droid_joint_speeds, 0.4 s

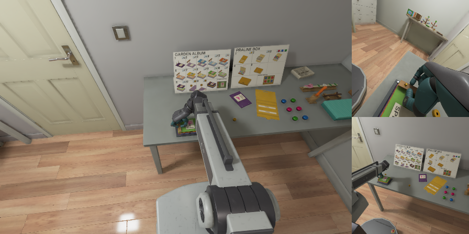R joints 3 73 60 35 -85 -95, 517 79 40, -18 -4 -98, 2 100 -4, 0, tips 17 35 104, 19 60 105, 7 33 70, -8 28 64, -17 31 57. Torso joints 675. Base. Camera 25 162 864, 57 -7 -82, -12 -99 0

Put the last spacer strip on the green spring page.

[0.00, -0.01, 0.002, 0.00, 0.01, 0.00, 1.00, 0.000, 0.000, 0.000, 0.000, 0.000, 0.000, 0.000, 0.000, 0.000, 0.000, 0.000, 0.000, 0.000, 0.000, 0.000, 0.000, 0.000, 0.000, 0.000]
